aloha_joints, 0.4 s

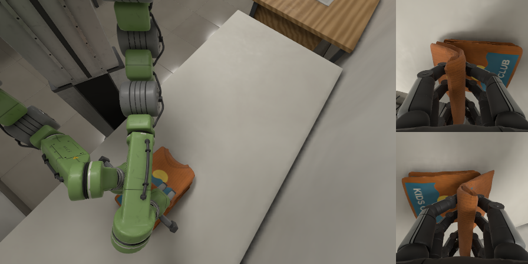R joints -26 -17 34 100 140 143 44, 369 13 952, -2 28 -96, -37 89 27, 3, tips 18 -6 146, 18 13 147, -18 11 147, -18 -7 147. L joints -26 0 61 38 110 149 -108, 466 49 951, -16 23 -96, 32 -91 -27, 3, tips 19 3 146, 18 -16 146, -18 -15 147, -18 4 146. Torso joints 811. Base. Camera 519 99 1622, -28 24 -93, 49 87 8
[-0.451, 0.002, 1.070, 0.657, 1.924, 2.607, -1.886, 0.02, 0.019, 0.003, 0.146, 0.018, -0.016, 0.146, -0.018, -0.015, 0.147, -0.018, 0.004, 0.146, -0.447, -0.290, 0.596, 1.740, 2.448, 2.492, 0.775, 0.02, 0.018, -0.006, 0.146, 0.018, 0.013, 0.147, -0.018, 0.011, 0.147, -0.018, -0.007, 0.147, 0.811, 0.000, 0.000, 0.000]

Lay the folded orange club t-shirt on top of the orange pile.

[-0.481, 0.100, 0.955, 0.629, 1.942, 2.567, -1.819, 0.00, 0.019, -0.023, 0.129, 0.018, 0.022, 0.124, -0.018, 0.025, 0.122, -0.018, -0.032, 0.120, -0.379, -0.285, 0.546, 1.737, 2.536, 2.429, 0.760, 0.00, 0.019, 0.019, 0.130, 0.018, -0.026, 0.122, -0.018, -0.029, 0.121, -0.018, 0.032, 0.120, 0.811, 0.000, 0.000, 0.000]
